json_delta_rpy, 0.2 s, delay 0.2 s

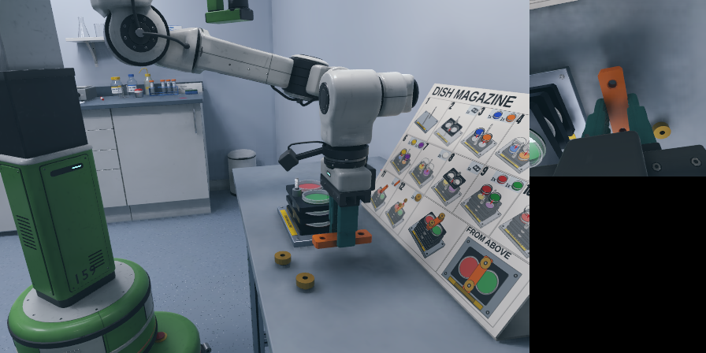R 753 -2 50, -1 0 -100, 63 -78 -1, 25. Base. Camera 922 -525 333, -49 81 -31, 86 50 -4

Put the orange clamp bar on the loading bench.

{"arm": {"position": {"x": -0.1, "y": -0.1, "z": -1.4}, "grip": 0.17}}
